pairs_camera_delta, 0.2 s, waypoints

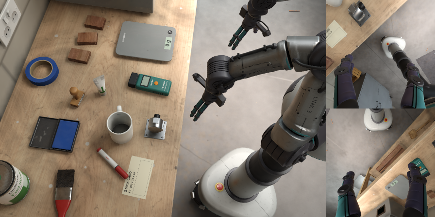R 244 -213 910, -4 44 90, -80 53 -29, 83, tips 0 -50 96, 8 49 97, -8 49 97. L 123 -4 834, -4 44 90, 80 -53 29, 83, tips 0 50 96, 8 -49 97, -8 -49 97. Camera 1848, 4 -44 -90

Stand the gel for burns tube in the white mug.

R: position x=-1 y=+8 z=+17 | L: position x=-1 y=+8 z=+17
